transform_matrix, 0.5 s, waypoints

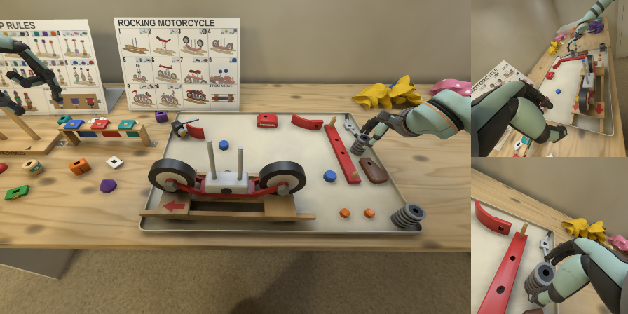R 657 -372 60, 10 24 -97, 92 -39 0, 57, tips 13 5 104, 18 74 105, 3 74 106. L 499 298 285, -25 -24 -94, -71 71 0, 22, tips 13 -15 104, 12 -63 105, 6 -36 62. Base. Head 0 31. Camera 245 0 450, 66 0 -75, 0 -100 0
right matrix: 0.374 0.922 0.104 0.657 0.890 -0.388 0.239 -0.372 0.261 0.003 -0.965 0.060; gripper: 0.057; thumb: 0.013 0.005 0.104; index: 0.018 0.074 0.105; middle: 0.003 0.074 0.106
left matrix: -0.664 -0.706 -0.245 0.499 -0.663 0.708 -0.243 0.298 0.345 0.001 -0.939 0.285; gripper: 0.022; thumb: 0.013 -0.015 0.104; index: 0.012 -0.063 0.105; middle: 0.006 -0.036 0.062
base: 0.000 0.000 0.000
head: 0.003 0.539

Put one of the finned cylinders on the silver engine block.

right matrix: 0.375 0.921 0.101 0.658 0.888 -0.388 0.246 -0.372 0.266 -0.002 -0.964 0.050; gripper: 0.055; thumb: 0.013 0.007 0.104; index: 0.018 0.072 0.105; middle: 0.003 0.071 0.106
left matrix: -0.664 -0.706 -0.245 0.500 -0.663 0.708 -0.244 0.299 0.346 0.001 -0.938 0.286; gripper: 0.023; index: 0.013 -0.064 0.105
base: 0.000 0.000 -0.001
